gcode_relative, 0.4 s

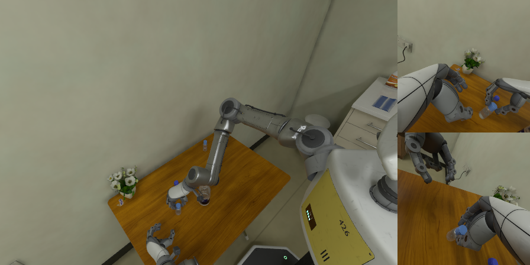R 586 -238 79, -1 -1 -100, 98 20 -1, 20, tips 15 29 134, 25 65 136, 7 64 135, -11 64 131. L 620 -103 123, -19 -83 -52, -98 22 0, 46, tips 14 -20 134, 25 -81 135, 7 -82 135, -11 -44 71. Camera 456 247 1017, 4 -74 -67, -100 -5 0

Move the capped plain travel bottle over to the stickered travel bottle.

T1 G91 G1 X0.0 Y0.0 Z0.0 A0.0 B0.0 C0.0 S1.6
T1 M100 (thumb) 0.7 11.5 -2.2
T1 M100 (index) 0.2 -0.6 -1.1
T1 M100 (middle) 0.0 -5.4 -0.8
T1 M100 (ring) 0.0 -3.5 0.0
T2 G91 G1 X0.0 Y0.0 Z0.0 A0.0 B0.0 C0.0 S46.2
